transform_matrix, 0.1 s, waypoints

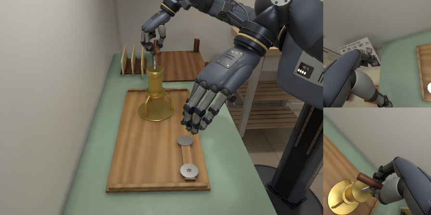R 488 -400 295, 0 0 -100, 97 -24 0, 7, tips 14 34 124, 23 55 125, 6 57 125, -10 42 56, -22 41 51. L 608 56 341, 0 0 -100, -100 0 0, 96, tips 15 12 123, 21 -106 124, 4 -106 125, -13 -107 122, -28 -104 102. Base. Camera 881 333 622, -41 -71 -58, -86 51 -1
right matrix: 0.239 0.971 -0.002 0.488 0.971 -0.239 0.000 -0.400 0.000 -0.002 -1.000 0.295; gripper: 0.007; thumb: 0.014 0.034 0.124; index: 0.023 0.055 0.125; middle: 0.006 0.057 0.125; ring: -0.010 0.042 0.056; little: -0.022 0.041 0.051
left matrix: 0.000 -1.000 -0.001 0.608 -1.000 0.000 0.000 0.056 0.000 0.001 -1.000 0.341; gripper: 0.096; thumb: 0.015 0.012 0.123; index: 0.021 -0.106 0.124; middle: 0.004 -0.106 0.125; ring: -0.013 -0.107 0.122; little: -0.028 -0.104 0.102
base: 0.000 0.000 0.000

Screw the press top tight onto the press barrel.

right matrix: 0.242 0.970 0.000 0.488 0.970 -0.242 0.000 -0.400 -0.001 0.000 -1.000 0.296; gripper: 0.000; thumb: 0.016 0.037 0.123; index: 0.023 0.053 0.125; middle: 0.006 0.055 0.124; ring: -0.010 0.041 0.057; little: -0.021 0.040 0.052
left matrix: 0.000 -1.000 0.000 0.608 -1.000 0.000 0.000 0.057 0.000 0.000 -1.000 0.341
